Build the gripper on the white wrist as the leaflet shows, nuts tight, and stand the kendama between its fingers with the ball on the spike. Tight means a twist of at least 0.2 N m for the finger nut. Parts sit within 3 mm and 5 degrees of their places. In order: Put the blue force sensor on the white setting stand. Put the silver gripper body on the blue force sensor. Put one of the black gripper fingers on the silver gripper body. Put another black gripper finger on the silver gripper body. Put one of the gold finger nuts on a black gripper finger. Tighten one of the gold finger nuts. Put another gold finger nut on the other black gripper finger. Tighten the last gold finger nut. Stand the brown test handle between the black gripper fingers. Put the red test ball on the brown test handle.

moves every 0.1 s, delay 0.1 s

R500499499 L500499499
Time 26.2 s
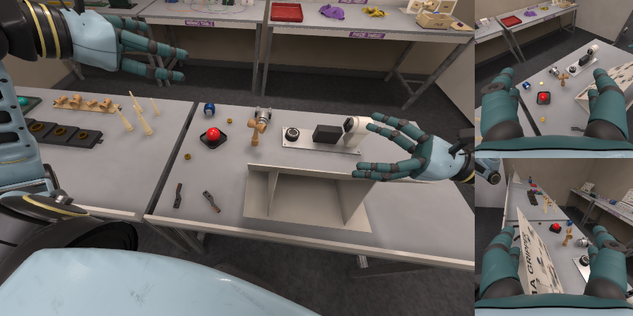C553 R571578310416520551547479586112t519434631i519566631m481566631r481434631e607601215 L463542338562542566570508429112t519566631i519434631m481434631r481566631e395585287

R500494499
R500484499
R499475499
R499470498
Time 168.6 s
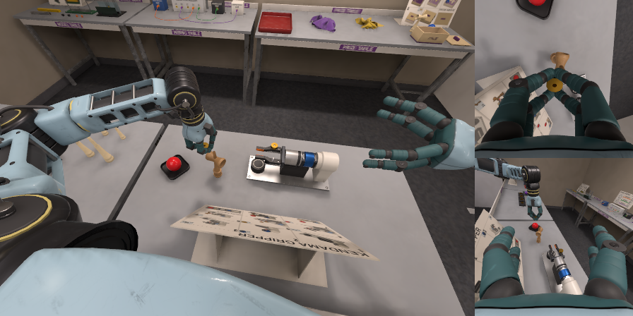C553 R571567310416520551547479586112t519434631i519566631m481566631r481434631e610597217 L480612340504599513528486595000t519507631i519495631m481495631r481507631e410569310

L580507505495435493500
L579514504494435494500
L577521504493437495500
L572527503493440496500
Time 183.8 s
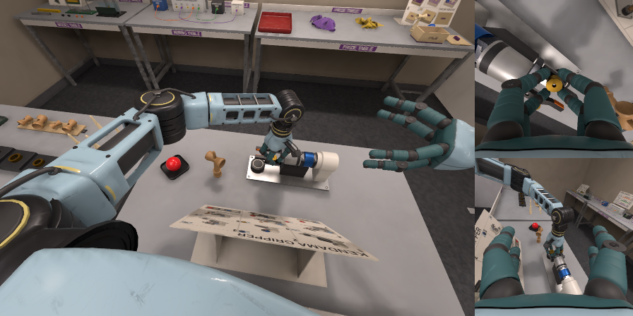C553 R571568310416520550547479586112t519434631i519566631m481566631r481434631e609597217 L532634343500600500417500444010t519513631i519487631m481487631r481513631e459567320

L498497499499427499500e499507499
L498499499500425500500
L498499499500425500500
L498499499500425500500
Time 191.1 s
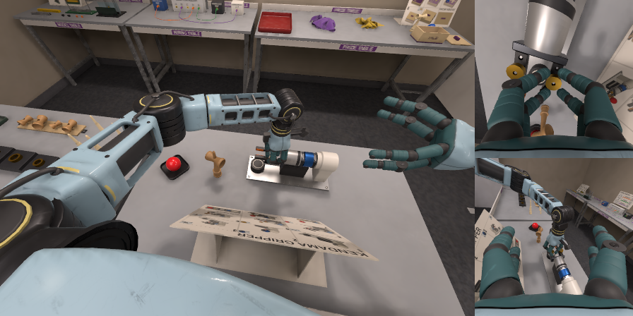C553 R571568310416520550547479586112t519434631i519566631m481566631r481434631e609597217 L532633343500600500532500405010t518513631i519487631m481487631r481513631e459570320

L498500499500424500500
L499500499500424500500
L499499499500424500500
L499499499500425500500
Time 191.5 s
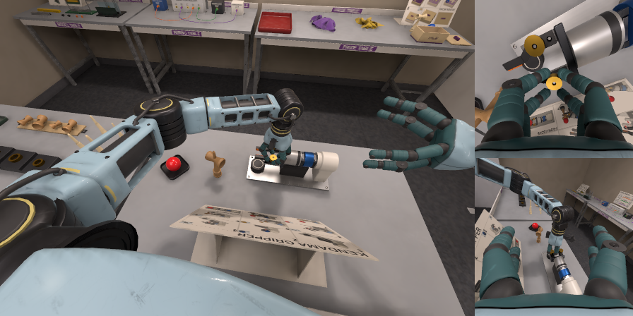C553 R571568310416520550547479586112t519434631i519566631m481566631r481434631e609597217 L532633343500600500592500461010t518513631i519487631m481487631r481513631e459571319

L498499499500425500500
L499500499500425500500
L499500499500425500500
L499500499500425500500
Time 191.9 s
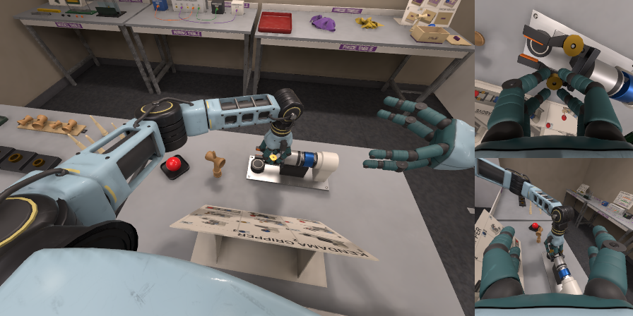C553 R571568310416520550547479586112t519434631i519566631m481566631r481434631e609597217 L532633343500600500591500541010t518513631i519487631m481487631r481513631e459573319

L499499499500424500500
L498499499500424500500
L499499500500424500500
L499500499500425500500e502511495
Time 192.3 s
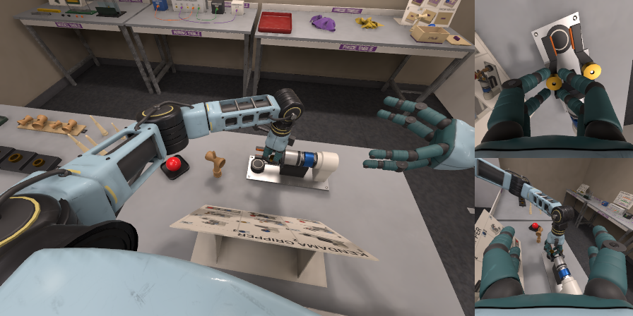C553 R571568310416520550547479586112t519434631i519566631m481566631r481434631e609597217 L532633343500600500530500595010t518513631i519487631m481487631r481513631e459575318

L499500499500425500500
L499500499500425499500
L498500499500425499500
L498499500500425499500
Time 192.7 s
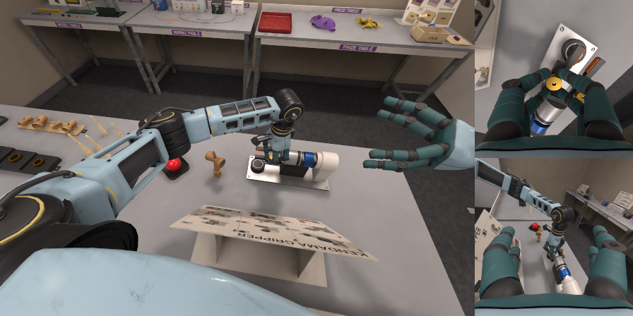C553 R571568310416520550547479586112t519434631i519566631m481566631r481434631e609597217 L532633343500600500450500586010t518513631i519487631m481487631r481513631e459579317

L498500499499424500500t500496500i500505500m500505500r500496500
L499501499499424500500
L499503499499428500500t500495500i500505500m500505500r500495500
L499502499500450500500t500495500i500505500m500501500r500495500
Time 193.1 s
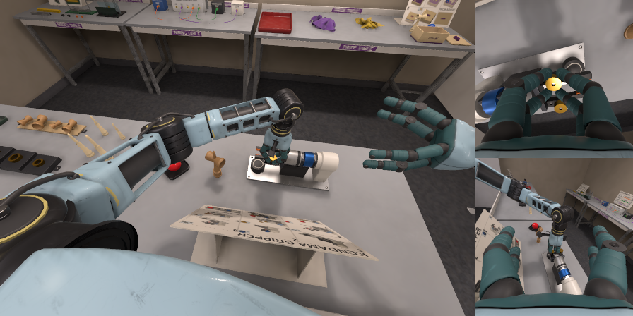C553 R571568310416520550547479586112t519434631i519566631m481566631r481434631e609597217 L532634343500600500402500521002t518509631i519491631m481491631r481509631e460582315

L498501499500475500500t500495500i500505500m500499500r500495500
L498500499500495500500t500499499i500503499m500503499r500498499
L499500499500508500500t500496497i500507496m500509496r500494496
L499500499500530500500t500493496i500513493m500515493r500489494
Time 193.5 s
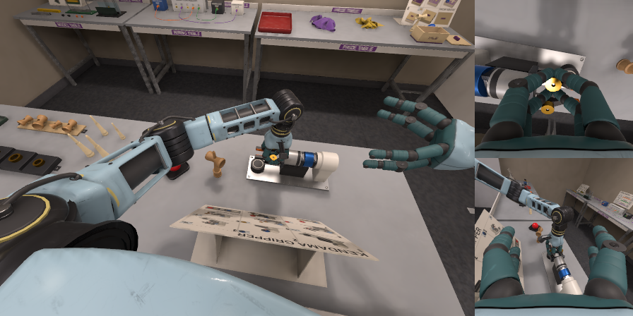C553 R571568310416520550547479586112t519434631i519566631m481566631r481434631e609597217 L532634343500600500400500502000t518507630i519494631m481492631r481506630e460582315

L499500499501552500500m500514494
L498499499501569500500t500495498i500509495m500510496r500491496
L498499499500576500500t500494498i500511495m500511496r500490496
L498499500500579500500t500493497i500512494m500510495r500490495
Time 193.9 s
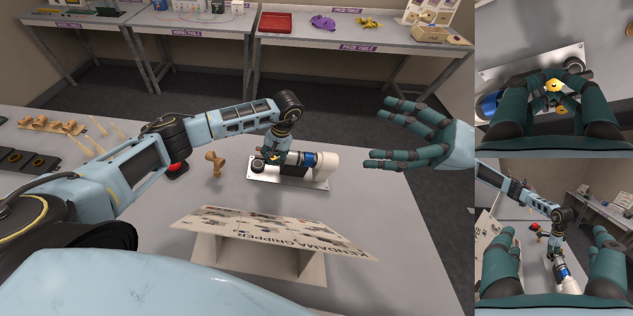C553 R571568310416520550547479586112t519434631i519566631m481566631r481434631e609597217 L532634343500600500421500561000t519506630i519494630m481497630r481504630e460580316

L498499500500580500500t500492496i500514493m500511494r500489494
L498499500500580500500r500488494
L498499499500580500500
L499499499500580500500
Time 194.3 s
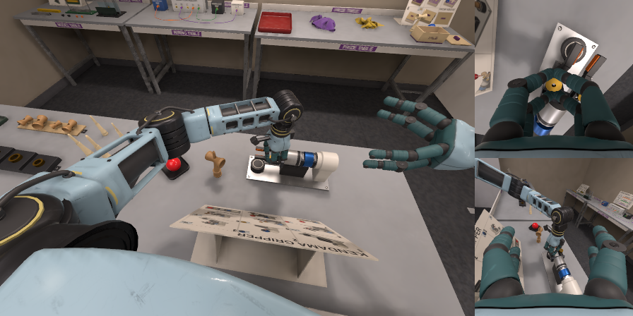C553 R570568310416520550547479586112t519434631i519566631m481566631r481434631e609597217 L532634343500600500497500600000t519505630i519494631m481497630r481505630e459577318

L499499499500580500500
L499499500500580500500
L499499500500580500500
L499499500501580499500
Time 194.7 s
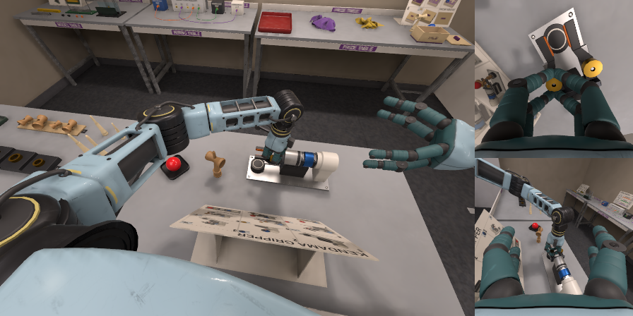C553 R571568310416520550547479586112t519434631i519566631m481566631r481434631e609597217 L532634343500600500575500566000t519505630i519494631m481497629r481505630e460574318

L498499499501580499500
L498499499500580499500
L498499499500580500500
L499499499500580500500
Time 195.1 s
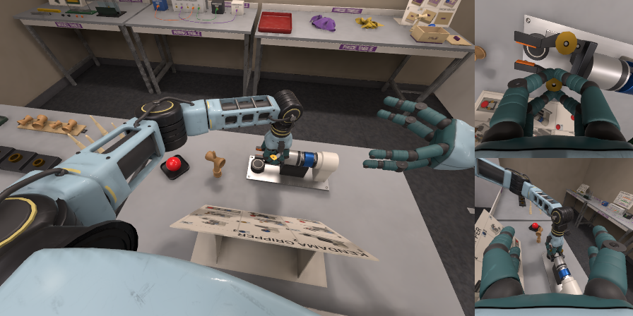C553 R571568310416520550547479586112t519434631i519566631m481566631r481434631e609597217 L532634343500600500599500483000t519506630i519494631m481497629r481505630e459572319

L499499499501580500500
L499499499500580500500
L499499500500580500500
L499499500500580500500
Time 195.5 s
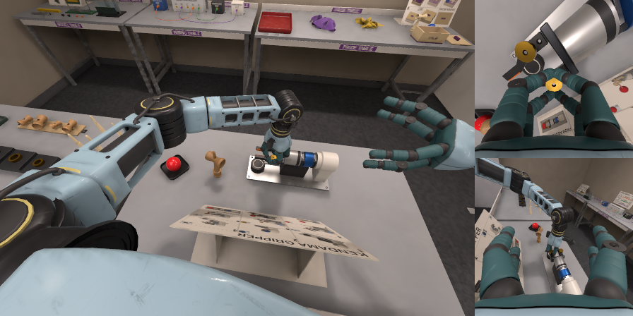C553 R571568310416520550547479586112t519434631i519566631m481566631r481434631e609597217 L532634343500600500550500413000t519505630i519494631m481497629r481505630e459570320

L499500499500580500500
L499500499500580499500
L499499499500580500500
L499499499500580500500
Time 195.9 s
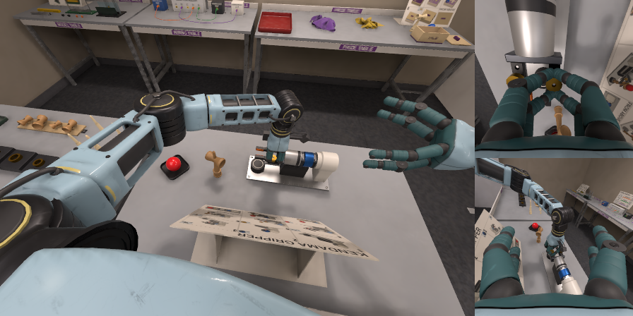C553 R571568310416520550547479586112t519434631i519566631m481566631r481434631e609597217 L532634343500600500465500406000t519505630i519494631m481497629r481505630e459568320

L499499499500576500500t500493497r500488494
L499499499500556500500t500496498i500509495m500506497r500493496
Lt500503500i500500499m500497500r500501499
Lt500507502i500493501m500491502r500507501
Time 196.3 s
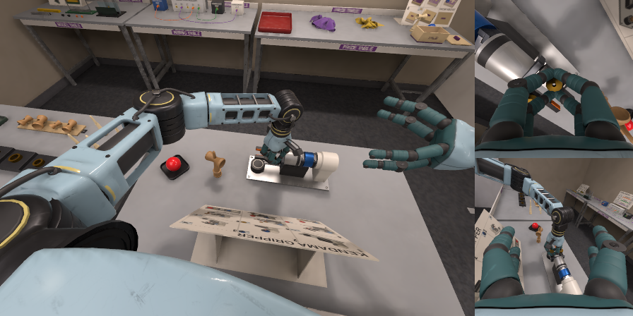C553 R571568310416520550547479586112t519434631i519566631m481566631r481434631e609597217 L532634343500600500414500450000t519507630i519494630m481497629r481506630e459567320

Lt500506501m500490502r500508501
Lt500504501i500494501m500492502
Lm500495501
Lm500498500r500501500
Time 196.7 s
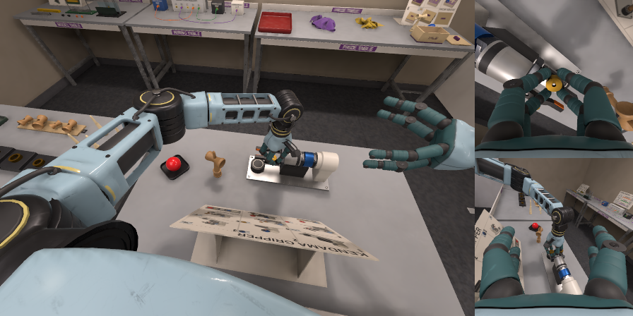C553 R571568310416520550547479586112t519434631i519566631m481566631r481434631e609597217 L532634343500600500412500452009t519512631i519487631m481487631r481513631e460567320

hold
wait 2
L499498500500476500500
L498497499500452499500
L498497499500432499500e498507499
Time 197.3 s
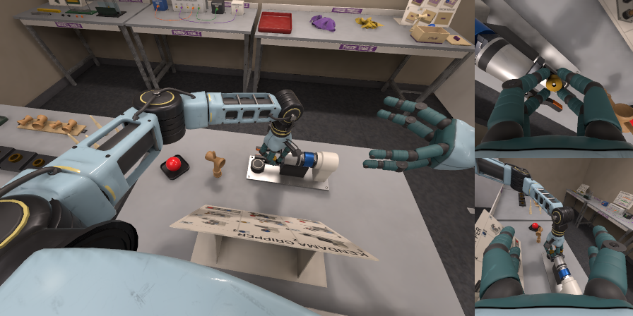C553 R571568310416520550547479586112t519434631i519566631m481566631r481434631e609597217 L532634343500600500423500436010t519513631i519487631m481487631r481513631e460567320

L498498499500424499500
L498499500500422500500
L498500499500421500500
L499499499500421500500
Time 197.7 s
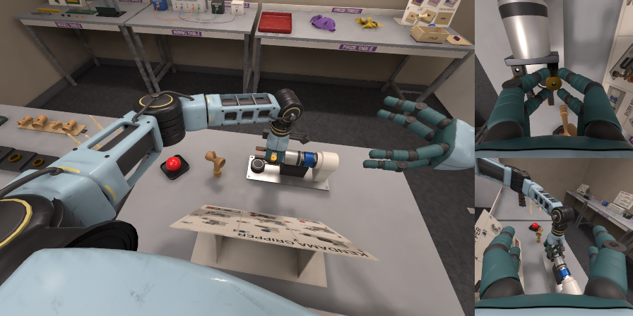C553 R571568310416520550547479586112t519434631i519566631m481566631r481434631e609597217 L532634343500600500497500400010t519513631i519487631m481487631r481513631e459569320

L499499499500421500500
L499499499500421500500
L498500499500421500500
L498500499500420499500
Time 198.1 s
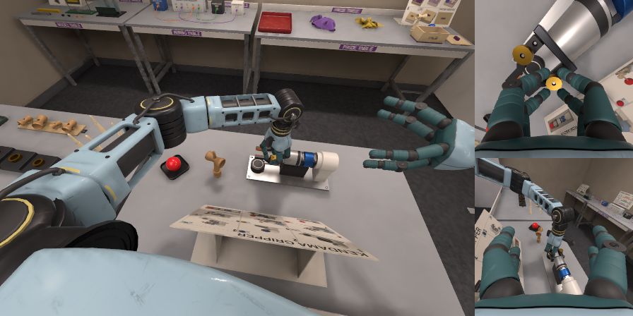C553 R571568310416520550547479586112t519434631i519566631m481566631r481434631e609597217 L532633343500600500575500433010t519513631i519487631m481487631r481513631e459571319

L499499499500420499500
L499499499500421499500
L499500499500421500500
L499500499500421500500
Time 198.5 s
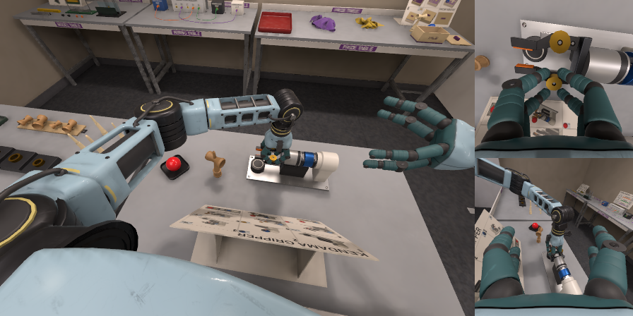C553 R571568310416520550547479586112t519434631i519566631m481566631r481434631e609597217 L532633343501600500599499515010t519513631i519487631m481487631r481513631e459573319

L499500499500421500500
L499499499500421500500
L498499499499421500500
L498499499500421500500
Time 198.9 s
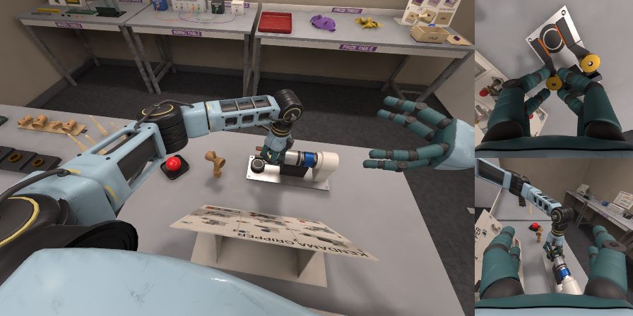C553 R571568310416520550547479586112t519434631i519566631m481566631r481434631e609597217 L532633343500600500552500585010t519513631i519487631m481487631r481513631e459575318

L499500499500421499500e502511496
L499500499500421499500
L499500499500421499500t500495500i500506500m500505500r500495500
L499501500499421500500
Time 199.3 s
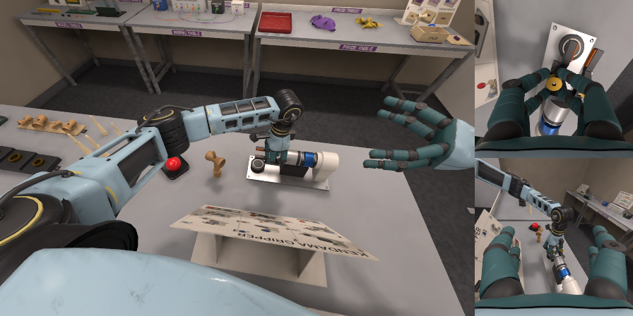C553 R571567310416520550547479586112t519434631i519566631m481566631r481434631e609597217 L532633343501600501468500595008t519512631i519488632m481487631r481512631e459578317

L499502499499425500500t500495500i500506500
L498503499499447500500t500495500i500506500m500505500r500495500
L498502499500472500500m500505500r500495500
L498501500500494500500t500499500i500503499m500501500r500499500
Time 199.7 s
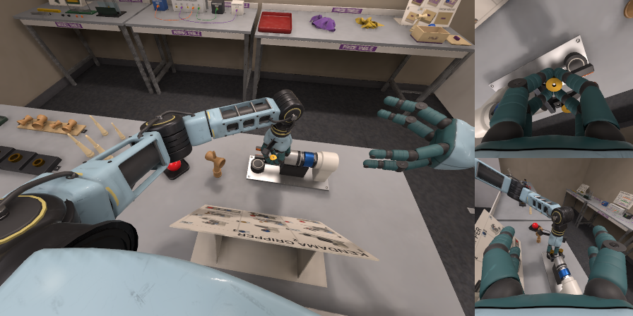C553 R571567310416520550547479586112t519434631i519566631m481566631r481434631e609597217 L532634343500600500417500555000t519507632i519493632m481492631r481507631e460580316

L498500499500508500500t500495497i500508496m500506497r500495497
L499500499500529500500t500491496i500513494m500511495r500489495
L499499499501550500500i500513494m500511495
L499499500501566500500i500513494
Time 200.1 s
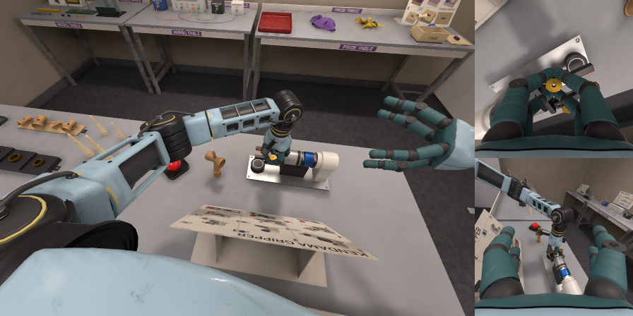C553 R571568310416520550547479586112t519434631i519566631m481566631r481434631e609597217 L532634343500600500431500573000t519505631i519494632m481494631r481506631e460579316

L498499500501573500500t499491496i500514493m500511495r500488495
L498499499500576500500t499492496i500514493m500512494r500487494
L499499499500577500500t499491496i500516492m500514493r500485493
L499499499500577500500
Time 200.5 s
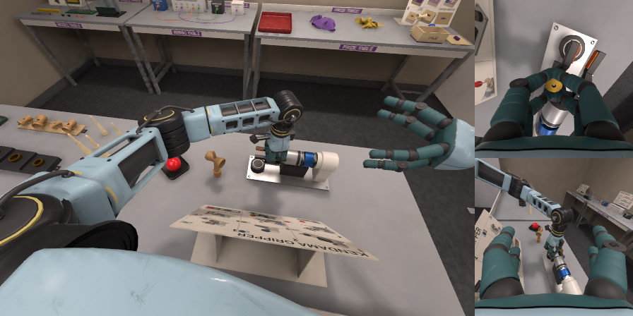C553 R571567310416520550547479586112t519434631i519566631m481566631r481434631e609597217 L532634343500600500506500600000t519503630i519495631m481494631r481506631e459576318

L499499499500577500500r500486493
L499499499501577500500t500492496i500514492m500513494r500487493
L499499499501577500500t500493496i500514493m500512494r500487494
L499499499501576500500
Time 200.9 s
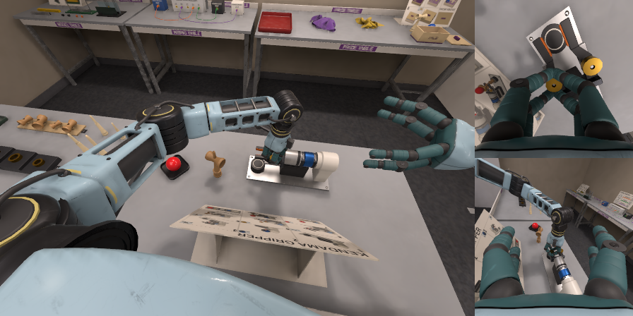C553 R571567310416520550547479586112t519434631i519566631m481566631r481434631e609597217 L532634343500600500579499561000t519503630i519495631m481495631r481506631e459574319

L499499499500576500500t500492496i500515492m500513493r500486493
L499500499500577500500t500491496i500516492m500514493
L499499500500577500500
L499499500501577500500
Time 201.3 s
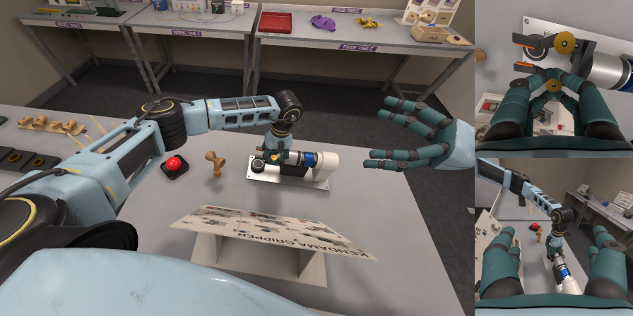C553 R571567310416520550547479586112t519434631i519566631m481566631r481434631e609597217 L532634343500600500598500481000t519503630i519494632m481495631r481506631e459572319

L499500500501577500500
L498500500500577500500
L498500500500577500500m500513494
L499500500500576500500i500517491
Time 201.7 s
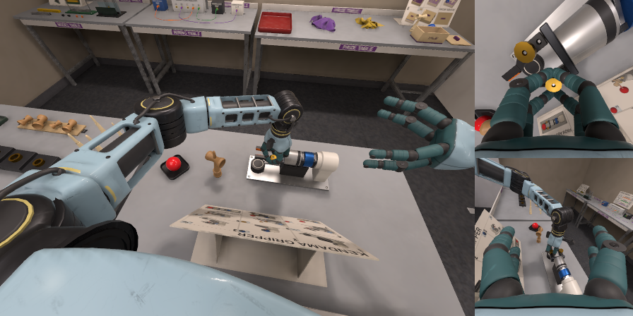C553 R571567310416520550547479586112t519434631i519566631m481566631r481434631e609597217 L532634344500600500550500414000t519504631i519493632m481495631r481506631e459570320

L499500500500576500500
L499499500501577500500t499491496
L499499500501577500500
L499500499500577500500r500487494
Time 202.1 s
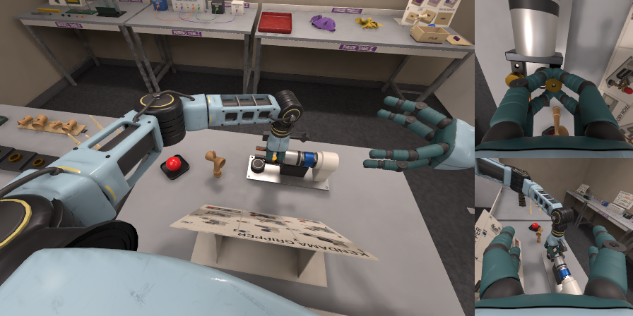C553 R571567310416520550547479586112t519434631i519566631m481566631r481434631e610597217 L532634344501600501469501405000t519504631i519493632m481495631r481506631e459568320

L499500499500573501500t500492496i500516492m500512494
L499499499500553501500t500496497i500511494m500507496r500492496
L499499499500530500500t500503499i500501497m500499499r500500498
L499499499500512500500t500508501i500495499m500493501r500506500
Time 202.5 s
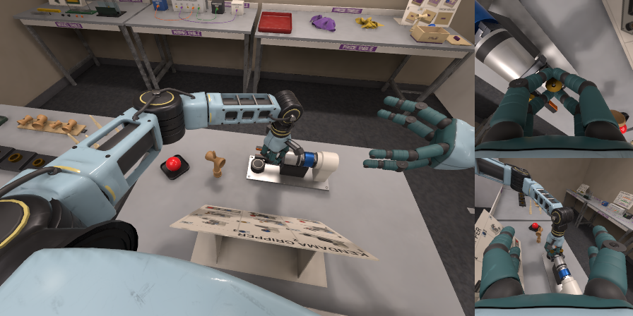C553 R571567310416520550547479586112t519434631i519566631m481566631r481434631e610597217 L532635343500600500418500443000t519505630i519493632m481494631r481507631e460567320

Lt500508501i500494499m500493501r500506500
Lr500506501
Lm500497500r500503500
hold
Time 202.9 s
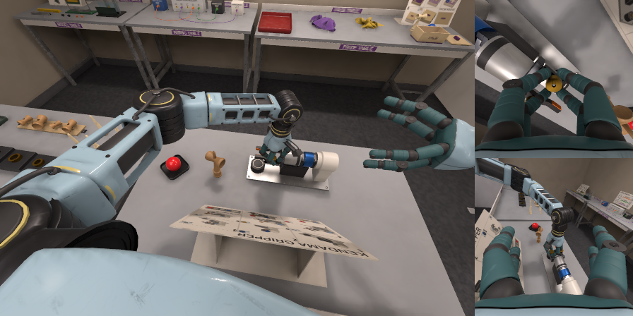C553 R571567310416520550547479586112t519434631i519566631m481566631r481434631e609597217 L532634343500600500416500446009t519513631i519488631m481487631r481513631e459567320

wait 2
L499496499500478500500t500510500i500489500m500489500r500511500
L499493499500455500500
L499493499500437500500i500488501
L498496499500430500500i500490501
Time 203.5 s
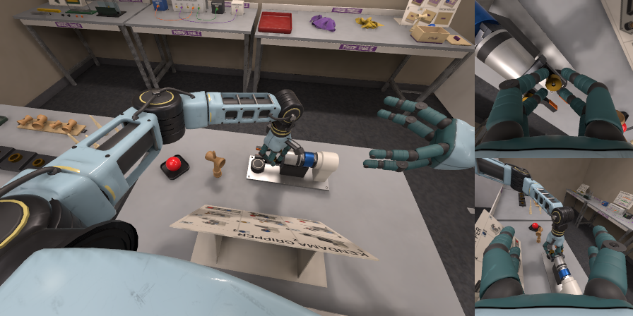C553 R571567310416520550547479586112t519434631i519566631m481566631r481434631e610597217 L532633343500600500433500425024t519522631i519482630m481479631r481521631e460567320

L495499499500428501500i500495501m500499500r500501500e500506499
L492499498500427503500i500499500e499508498
L490500495499427505500i500501500e502508498
L490500492499430506500
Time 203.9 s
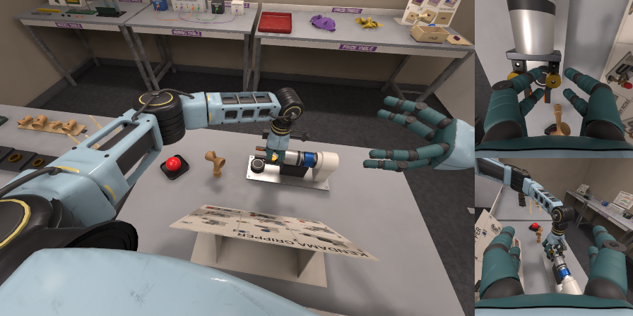C553 R571568310416520550547479586112t519434631i519566631m481566631r481434631e609597217 L531633343498600499506499400032t519523631i519475631m481476631r481523631e459569320

L492503492499449505500
L494504494499471504500i500501500
L495504496
L497502498t500494500i500505500m500506500r500495500
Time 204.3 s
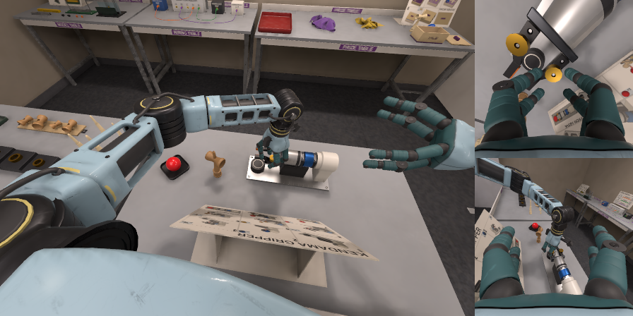C553 R571568310416520550547479586112t519434631i519566631m481566631r481434631e609597217 L529634341494600496557500418031t519523631i519476631m481476631r481523631e459570320

L498501499i500505500
Lt500494500i500505500m500506500
Lt500500499i500505500m500506500r500495500
Li500501500m500506500
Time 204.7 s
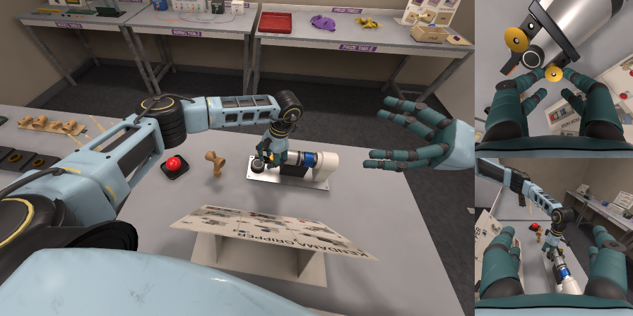C553 R571568310416520550547479586112t519434631i519566631m481566631r481434631e609597217 L528634341493600495558500418023t519519632i519480631m481482631r481519631e459570320

Lm500506500r500495501
Lm500506500r500495500
Lt500501500m500506500r500495500
Lm500506500r500494500
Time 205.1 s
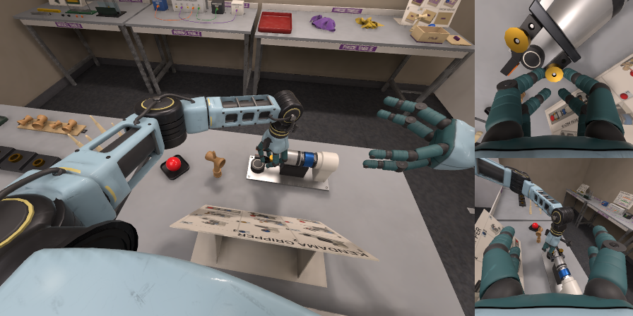C553 R571568310416520550547479586112t519434631i519566631m481566631r481434631e609597217 L528634341493600495558500418024t519520631i519480632m481489631r481513631e459570319

Lm500506500r500495500
Lr500495500
Li500502499m500501499
Lt500488496i500520492m500518489r500482490
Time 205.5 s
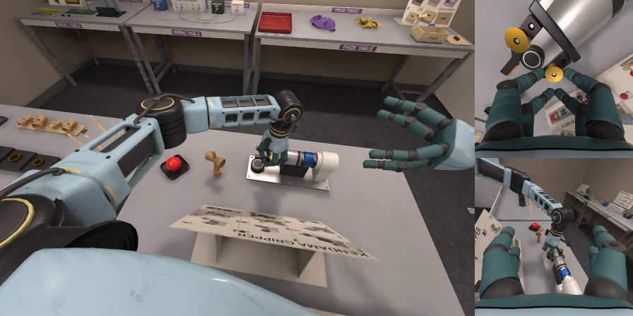C553 R571568310416520550547479586112t519434631i519566631m481566631r481434631e609597217 L528634341493600495558500418021t519519630i519482631m481495631r481507631e459570319

Lt500476489i500537479m500534474r500466475
Lt500469482i500545467m500542461r500459462
Lr500460463
Lt500470484
Lt499471484m500540462
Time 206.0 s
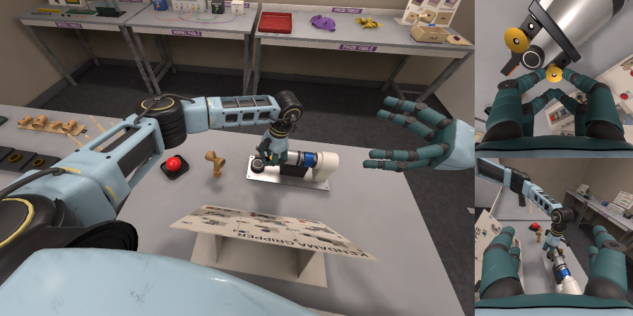C553 R571568310416520550547479586112t519434631i519566631m481566631r481434631e609597217 L528635341493600495558500418018t519517629i519483631m481497630r481506630e459570319

hold
hold
L498499500499509500500
L497499501499519500500
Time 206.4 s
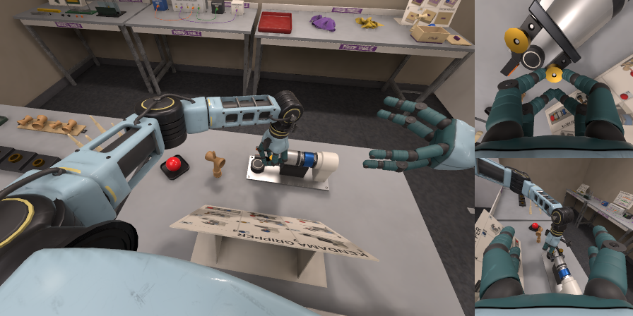C553 R571568310416520550547479586112t519434631i519566631m481566631r481434631e609597217 L528635341493600495557500418018t518517629i519483631m481497630r481506630e459570319

L497499502499527500500
L497499502500530500500
L497498502500531500500
L497498502500531500500
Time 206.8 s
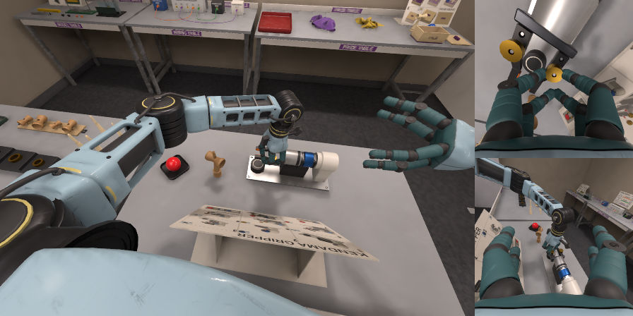C553 R571568310416520550547479586112t519434631i519566631m481566631r481434631e609597217 L528635342491600497529500404018t518517629i519483631m481497630r481506630e460569319

L497498502500531500500
L498498502500529500500
L498499501500521500500
Li499545466
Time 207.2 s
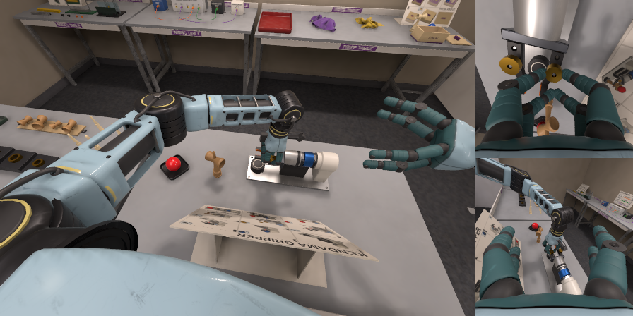C553 R570568310416520550547479586112t519434631i519566631m481566631r481434631e609597217 L527634343491600500498500400018t518517629i519483631m481497630r481506630e460568320

hold
hold
L498499499499501499500
hold
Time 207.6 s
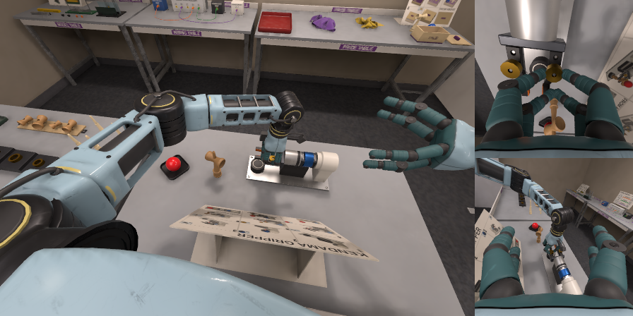C553 R570568310416520550547479586112t519434631i519566631m481566631r481434631e609597217 L527635343491600501494500400018t518517629i519483631m481497630r481506630e460568320

hold
hold
L498498501500511500500
L499498502500522500500
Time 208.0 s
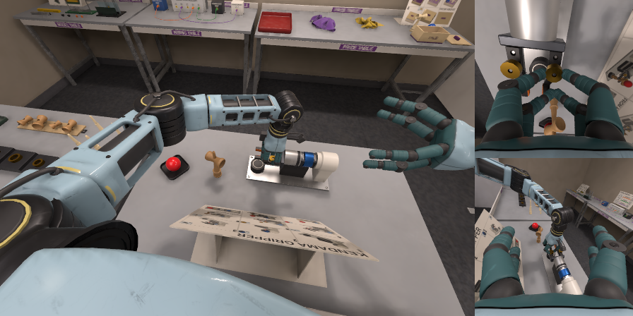C553 R570568310416520550547479586112t519434631i519566631m481566631r481434631e609597217 L527635343491600500492500400018t518517629i519483631m481497630r481506630e459568320

L499498504500531500500
L500498504500533499500
L500498503500525499500
L499498501
